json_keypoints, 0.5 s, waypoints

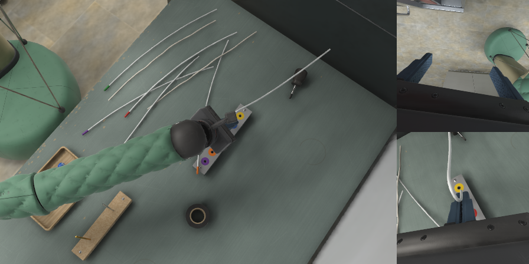R 877 384 61, 10 70 -71, 99 -14 0, 2. L 153 641 321, 0 0 -100, 0 -100 0, 110. Camera 1042 65 1135, -19 21 -96, 71 71 2
{"right": {"points": [864.8, 299.9, 146.2, 866.4, 385.2, 61.1, 887.9, 382.0, 61.1]}, "left": {"points": [153.5, 641.3, 440.8, 153.3, 576.0, 321.0, 153.2, 706.0, 320.6]}}

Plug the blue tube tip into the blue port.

{"right": {"points": [864.9, 301.3, 135.5, 867.4, 386.5, 50.4, 887.2, 383.6, 50.4]}, "left": {"points": [153.6, 641.4, 440.8, 153.3, 576.0, 321.0, 153.3, 706.0, 320.6]}}
